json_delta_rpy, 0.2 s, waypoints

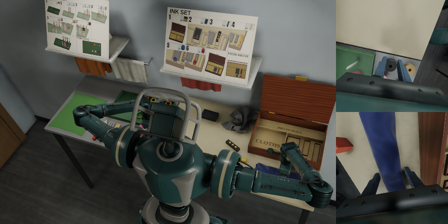R 338 -407 21, 0 0 -100, 100 0 0, 68. L 349 277 96, 0 -15 -99, -100 0 -1, 29. Base. Camera -568 -419 1512, 56 36 -75, 39 -91 -15

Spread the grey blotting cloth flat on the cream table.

{"right": {"position": {"x": 0.0, "y": 0.0, "z": 11.0}, "rotation": {"roll": 0.0, "pitch": -0.1, "yaw": 0.0}}, "base": {"forward": 0.1, "left": 0.0, "turn_left": 0.0}}
